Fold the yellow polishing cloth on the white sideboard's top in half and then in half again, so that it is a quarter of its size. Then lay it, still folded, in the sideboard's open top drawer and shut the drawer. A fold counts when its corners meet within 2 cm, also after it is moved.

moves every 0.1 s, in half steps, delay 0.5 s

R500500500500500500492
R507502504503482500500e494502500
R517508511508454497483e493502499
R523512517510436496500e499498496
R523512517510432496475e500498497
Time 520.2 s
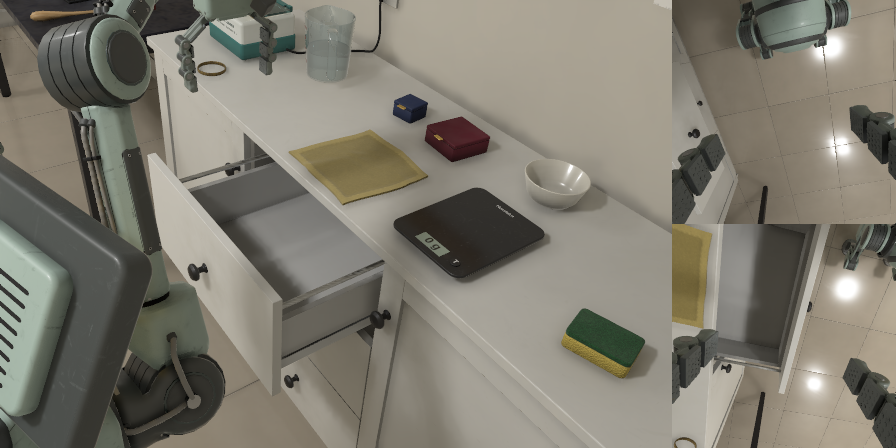C537 R468608483500600500418500443116e446566403 L398607395500600500418500442116e346567332

R524512518513432496500e497500497
R523514517511432494482e499500496
R524514515511432491500e503496497
R524516515511434491488e500498497
R524516515513434490500e497500500
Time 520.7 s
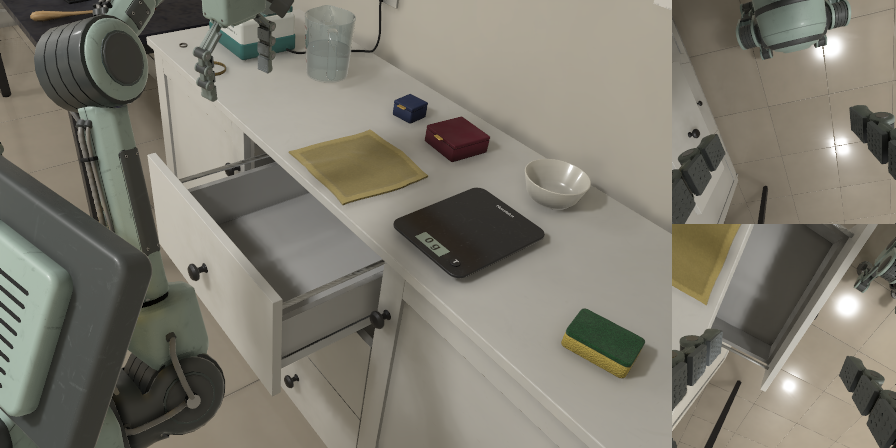C537 R472610486501600507450507414099e446566402 L399607395500600500418500442116e346567332

R524518518513432487489e504498499
R523520517511432486500e504498499
R524522515511434486488e503500500
R524522518511436483500e506498500
R526524517512434481488e504500501
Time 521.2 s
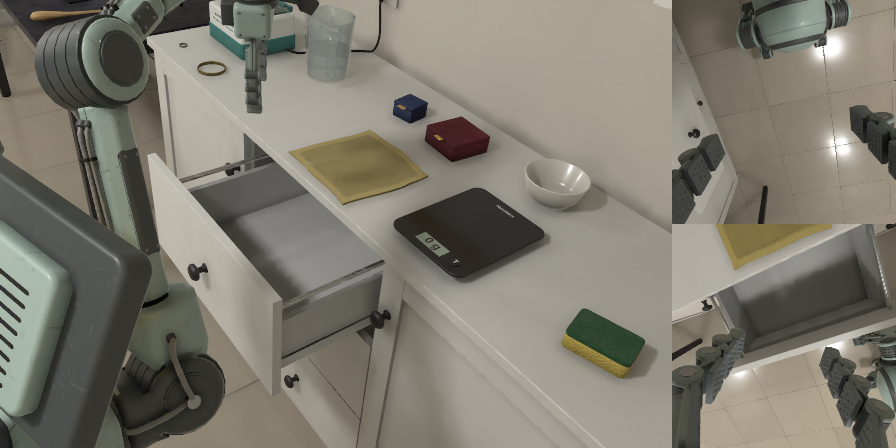C537 R479615490500598519513518403074e446566402 L399607395500600500418500442116e346567332

R523526517512434481500e507498498
R523530517512436479492e508498500
R523530517512436476500e504500504
R526532517512436476496e506502506
R526532517512436476500e511500506
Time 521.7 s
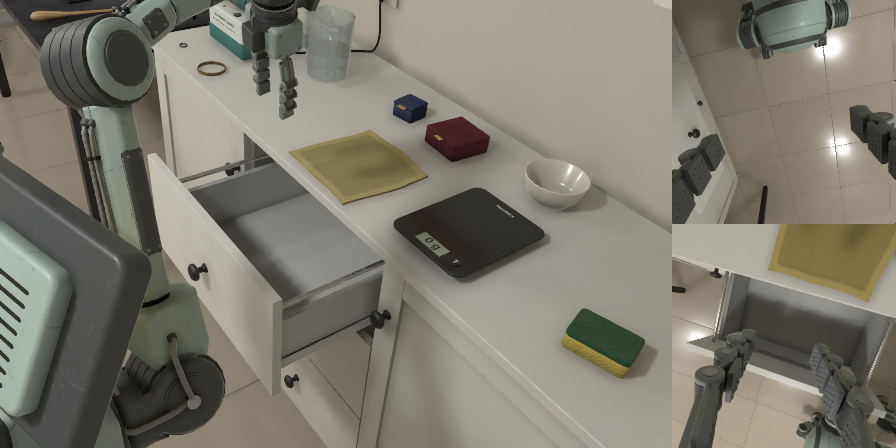C537 R486621495499596529571521433051e448566402 L399607395500600500418500442116e346567332

R524534515512438473500e511500506
R523536517514438472500e509502508
R523536517512438470500e518500507
R524536515512438470500e524500507
R523536517512440470500e519504512
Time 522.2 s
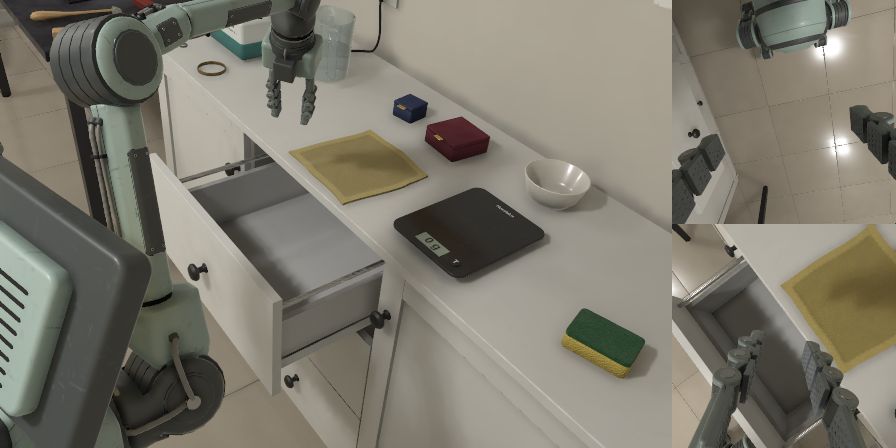C537 R493629500498592539599506489040e450566403 L399607395500600500418500442116e346567332

R517528511508456477500e510504513
R507512504504480490500e503502506
hold
hold
R500502500497500500500
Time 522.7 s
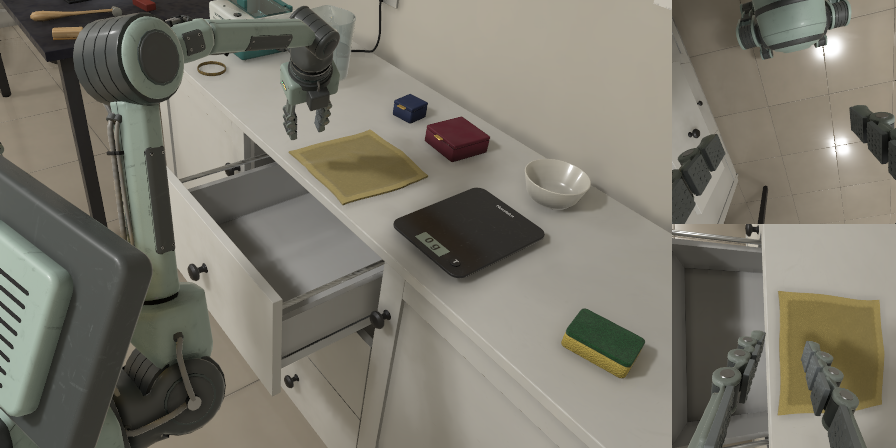C537 R499640505497587549586477545040e455566405 L398607395500600500418500442116e346567332

R504524504486502506500
R509546508475504512500
R510558510469504515500
R509556508469504515500
R507552507478502512500
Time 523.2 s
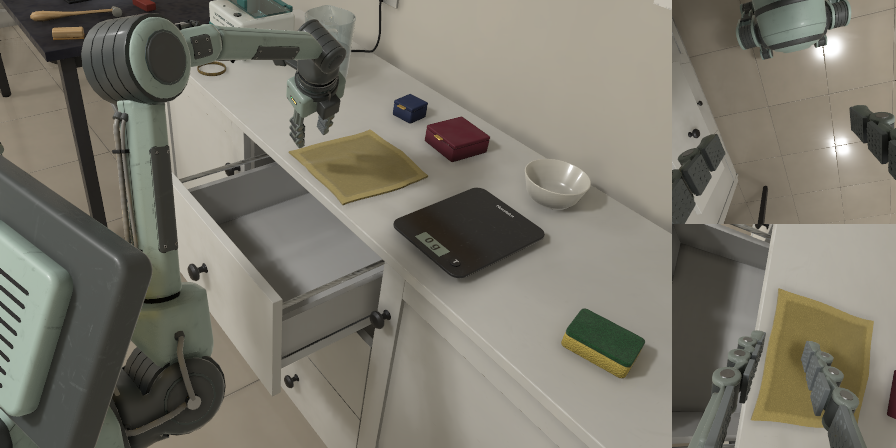C537 R500641505497587550581473553040e456567407 L399607395500600500418500442116e346567332

R506548506486502509500
R501542501493502504500
R500534500
R500520500
hold
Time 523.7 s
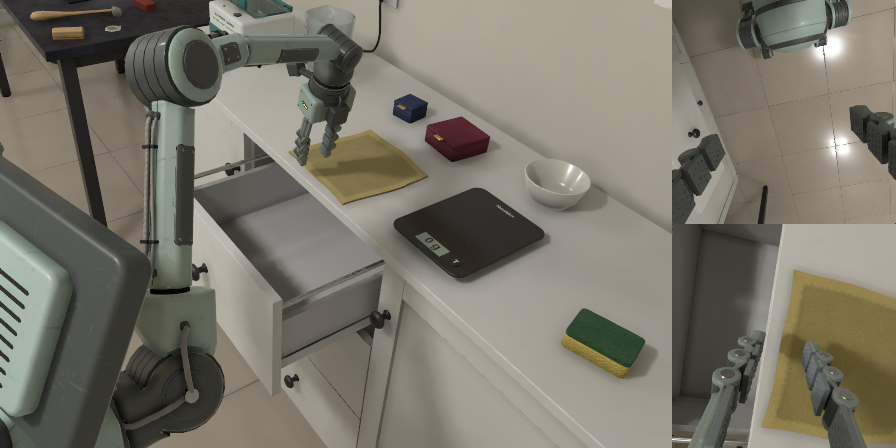C537 R503656507487596526584497554040e463577423 L399607396500600500418500442116e346567332

hold
hold
hold
Re493508507
Re482516516
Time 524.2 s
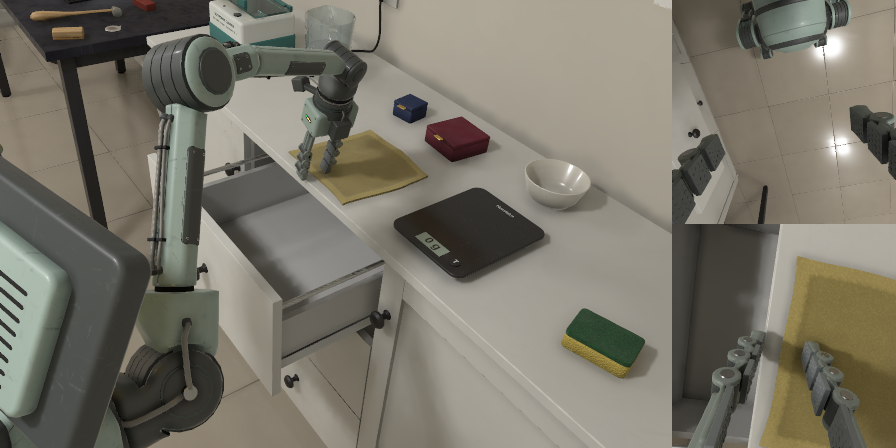C537 R503661508486596524585499553040e464580426 L398607395500600500418500442116e346567332

R497512497e475518517
R488510483494494497500e470508507
R480508466490488493500
R477510464496488485500
R478512468503490477500
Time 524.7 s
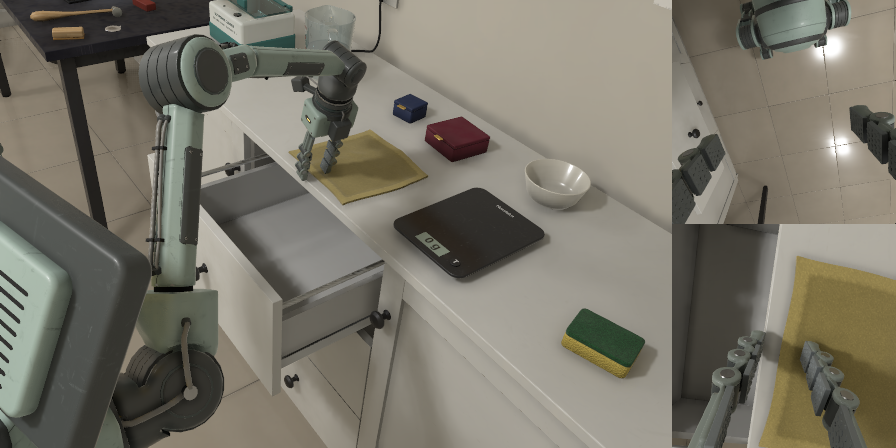C537 R503661508486596524585499553040e462581427 L398607395500600500418500442116e346567332

R484510471501494473500
R493506476498498473500
R498502484495502470500
R504498490495504470500
R506496497501504473500
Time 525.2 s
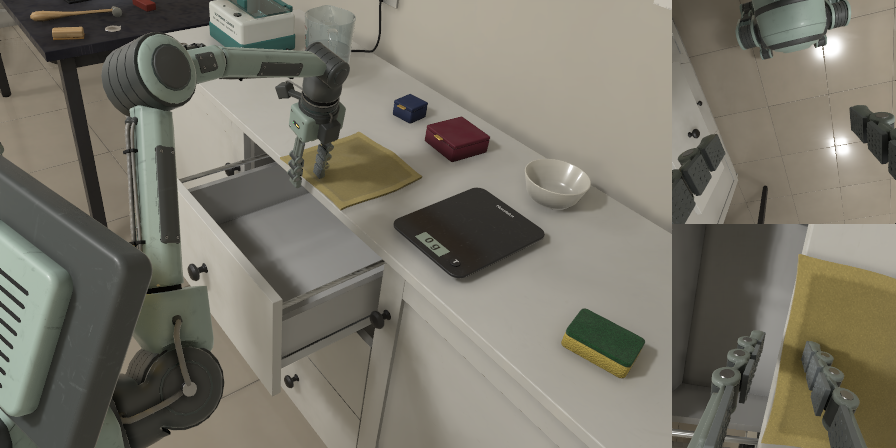C537 R499662501497597523579489560040e449580424 L398607395500600500418500442116e346567332

R507496501510502473500
R507498504515502473500
R507500504518502476500e446526484
R506500503511500486500e465520491
R501498501
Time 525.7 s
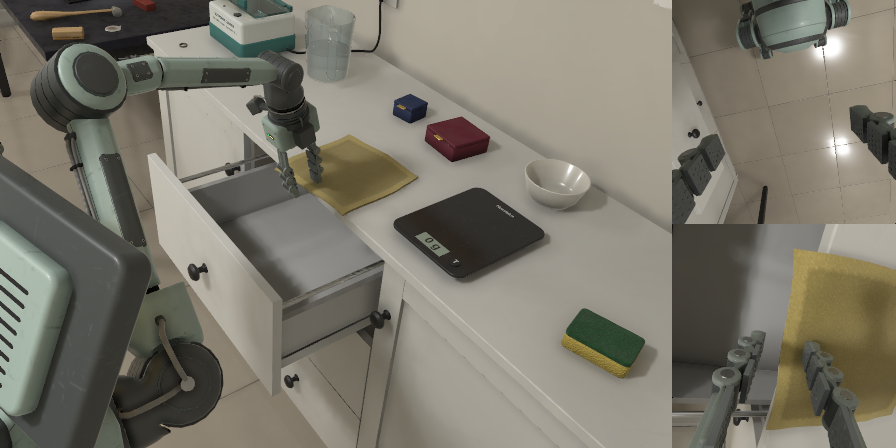C537 R498662497523595521574469559040e431585421 L399607395500600500418500442116e346567332

hold
R500500500500500500460
hold
hold
hold
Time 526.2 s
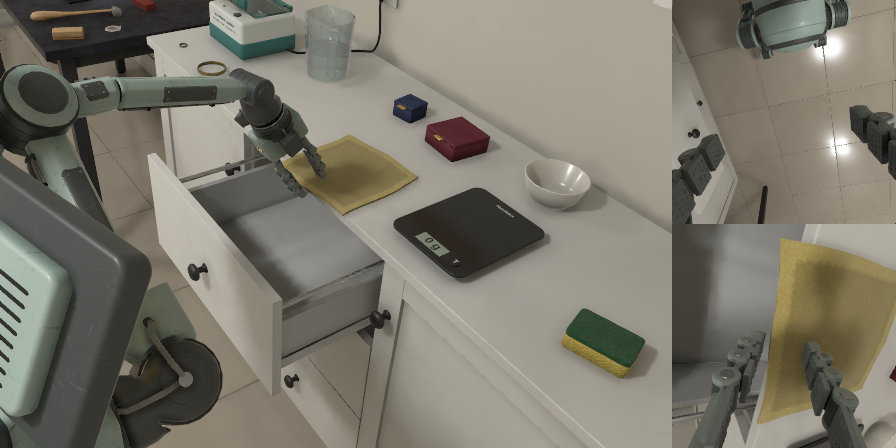C537 R500662498539587531568450554040e420589418 L399607395500600500418500442116e346567332

hold
hold
hold
hold
hold
hold
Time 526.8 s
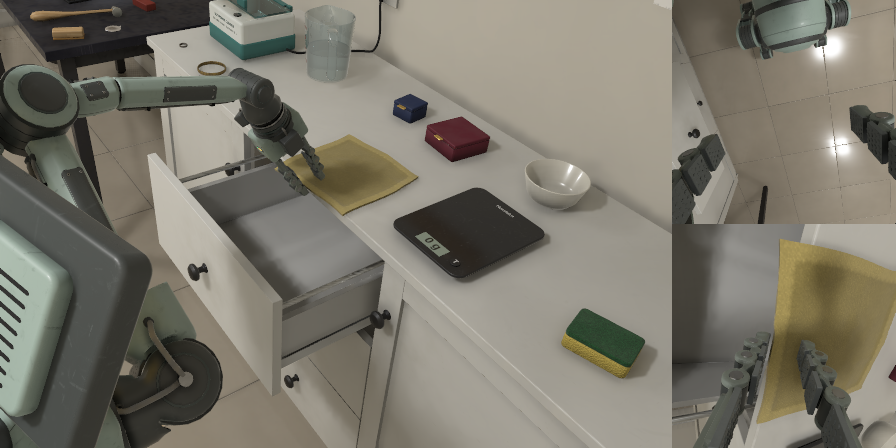C537 R500662498539587531568450554018e420589418 L398607395500600500418500442116e346567332

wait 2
R507470507
R517440514
R533448526
R547472540501498499500
R557490547
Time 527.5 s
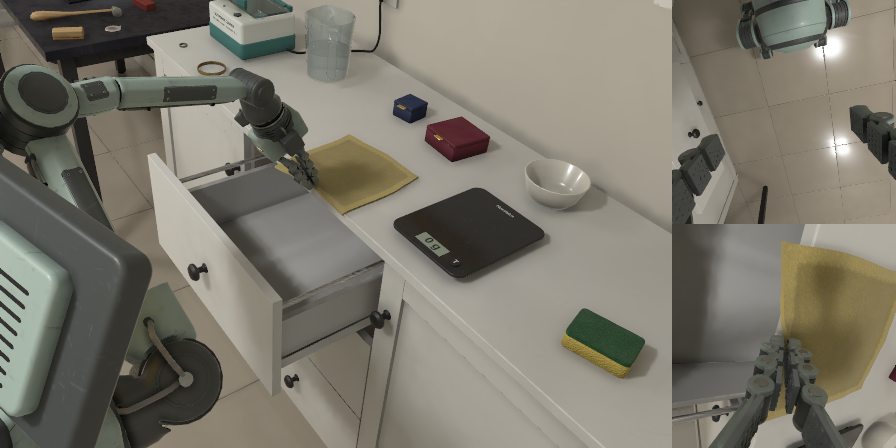C537 R500662498539587531568450554002e420589418 L398607395500600500418500442116e346567332

R560496550501498499500
R560502550
R559506549
R559508549501498499500
R557514547
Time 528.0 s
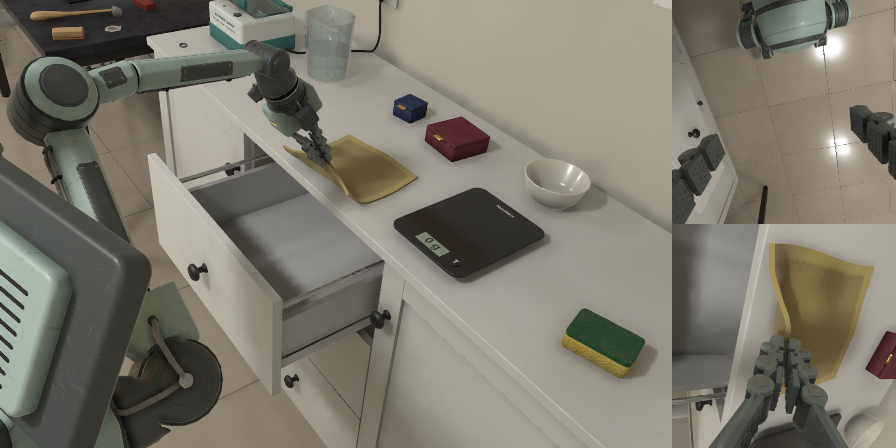C537 R508652505539587531567450555002e430588424 L399607396500600500418500442116e346567332

R553526546503498500500
R547534540
R529524525
R509508508501498499516
R497498500
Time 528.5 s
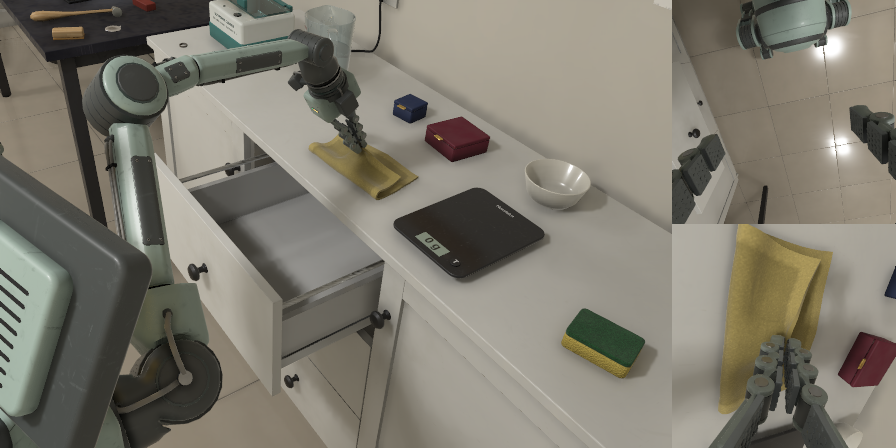C537 R525653519539587531567451556002e448594436 L398607395500600500418500442116e346567332

R497500500500500500500
hold
R500500500
hold
R500494500501502501511
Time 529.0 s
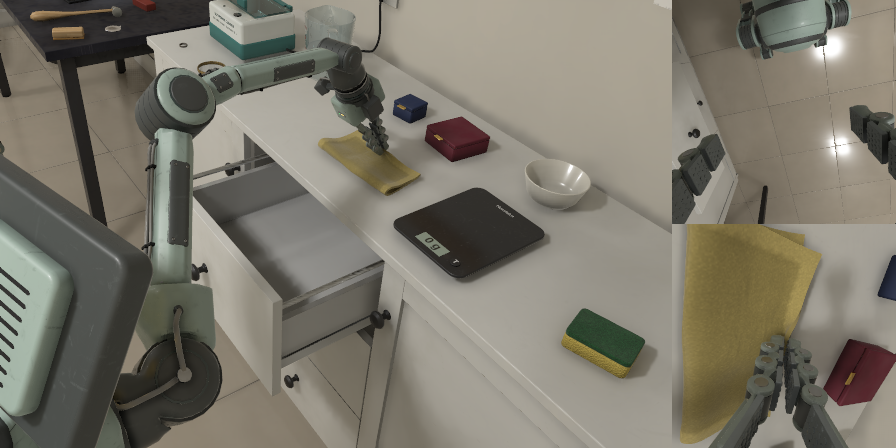C537 R533658525538587532566450556002e455598441 L398607395500600500418500442116e346567332

R499470501504508504500
R496446504509516511509
R489452503514528520500
R484474502520538528500
R479486502522542532500
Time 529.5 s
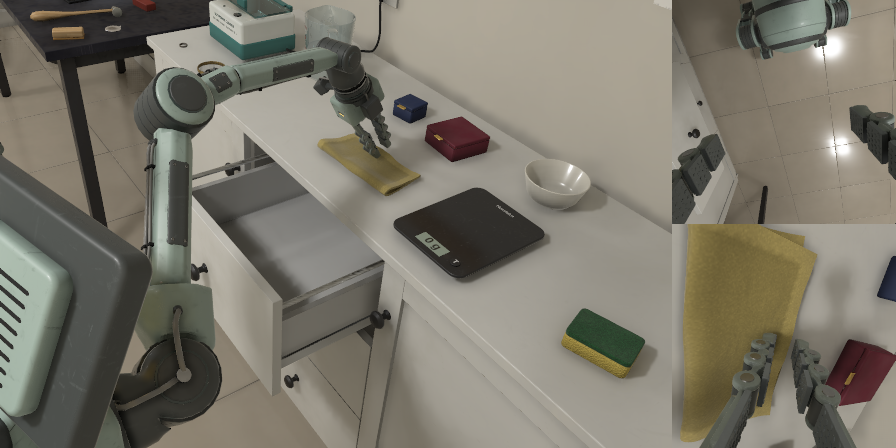C537 R533658526538587532567450555023e455598441 L399607395500600500418500442116e346567332

R479488502522544532504
R477490500523544531500
R477492500523544531500
R479492502524542532500
R479492502523542534503
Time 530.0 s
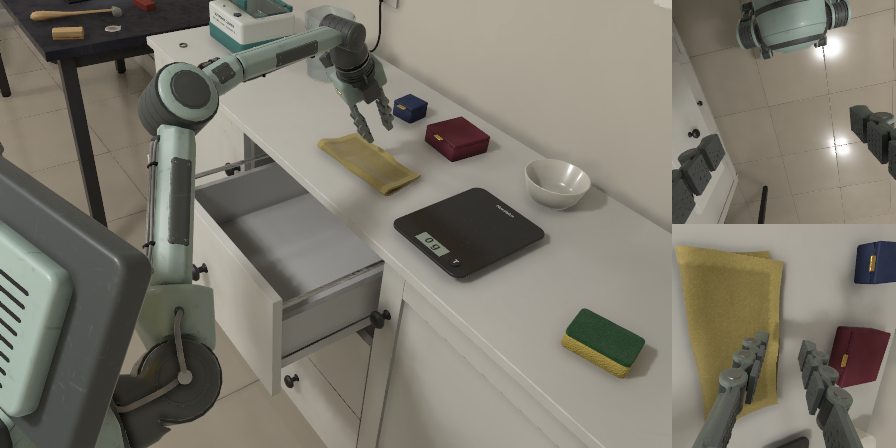C537 R530648526531588535586458530032e457595439 L398607396500600500418500442116e346567332

R477492500522544532500
R480492500520540528500
R489494500512524517500
R497498500503508506500
hold
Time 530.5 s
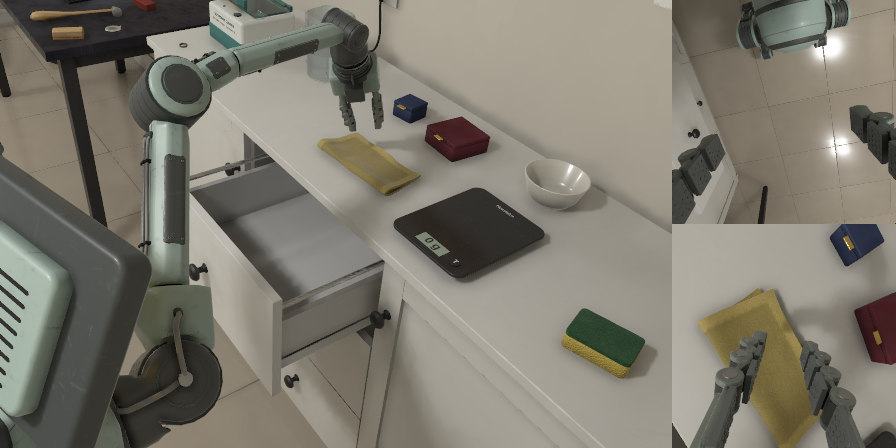C537 R524646526520587545598486484038e455591436 L399607395500600500418500442116e346567332

hold
R506516545503502500500
R511534592504506501500
R513548604504508501500
R511548589507506501500
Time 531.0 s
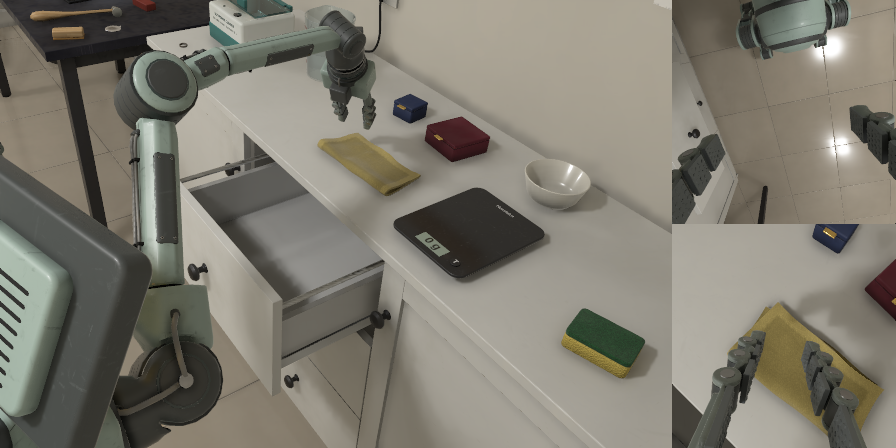C537 R521644527517585550592505460039e452590434 L399607395500600500418500442116e346567332

R505546555506504500500
R499544524
R494532509
R496522499
R490512490
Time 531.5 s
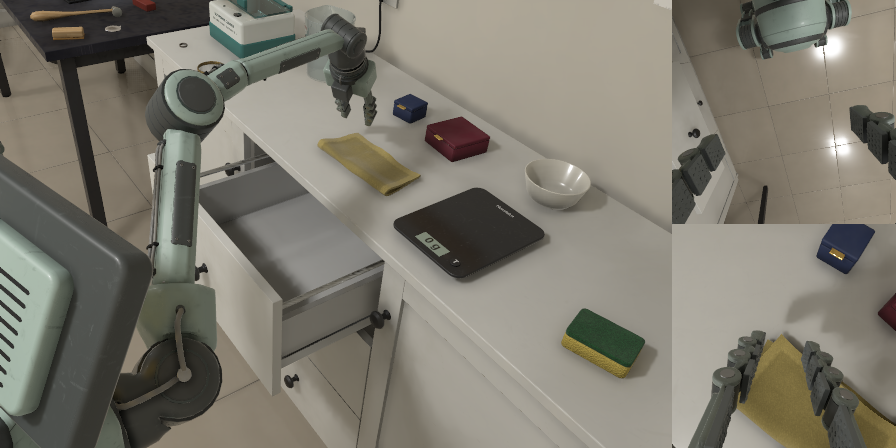C537 R523652544518584551590507456039e463605445 L399607396500600500418500442116e346567332

R486504483
R483498480e476474488
R486498480e479476488
R493492487
R500484497499502501500
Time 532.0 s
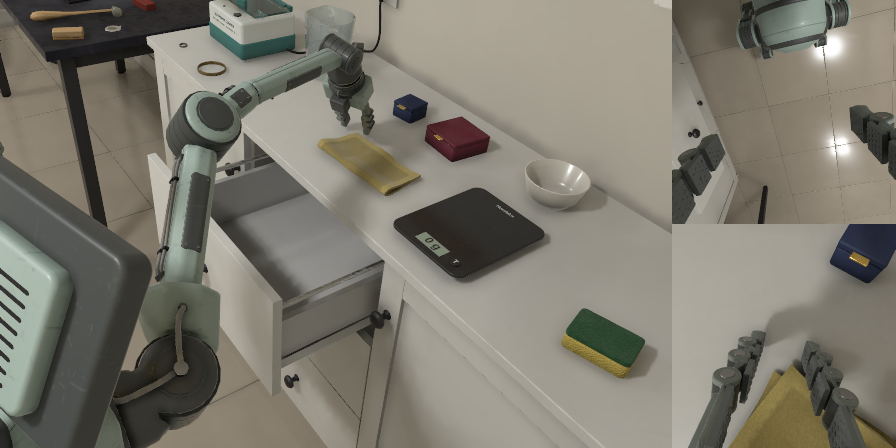C537 R523661549519583553589508455039e461609447 L399607396500600500418500442116e346567332

R499466496494512500500
R494452489490522499500
R487456485487528499500
R488470483489528500500
R490482485489526500500
